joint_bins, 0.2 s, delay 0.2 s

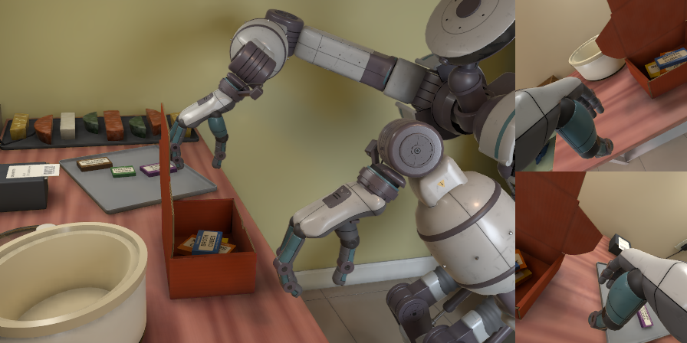R joints 145 37 -100 106 -112 80 -99, 803 -71 128, 1 0 -100, 99 -15 1, 64, tips 21 16 154, 30 100 155, 5 100 155. L joints 75 53 -4 113 55 -103 21, 712 438 120, 0 0 -100, -100 0 0, 58, tips 21 -19 153, 30 -97 154, 6 -97 155. Torso joints 278. Base. Camera 1052 1159 613, -28 -88 -37, -96 28 5

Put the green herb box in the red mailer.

123 138 129 118 130 115 103 137 128 128 128 128 128 128 128 128 128 128 128 128 128 128 128 128 124 128 128 128 128 128 128 128 128 128 128 128 128 128
